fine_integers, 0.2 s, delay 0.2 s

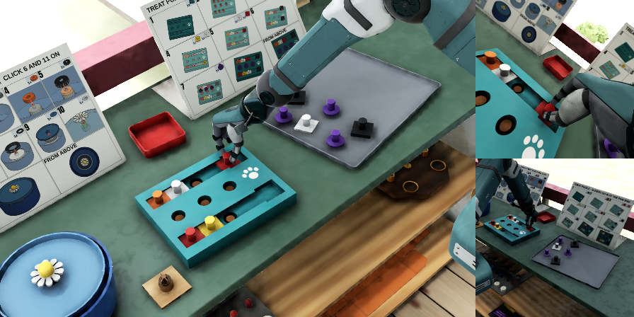R 649 289 874, -4 18 -98, 99 17 -1, 8, tips 15 30 125, 15 61 126, 7 44 68. Camera -222 764 1785, 63 -36 -68, -57 -82 -9
64891,28897,87450,-19243,-22815,-1672,804,1508,2972,12469,1541,6147,12556,668,4406,6816

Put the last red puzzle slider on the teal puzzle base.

64895,34690,87371,-18887,-22434,-2182,0,1534,3367,12382,1631,5803,12466,658,4394,6878
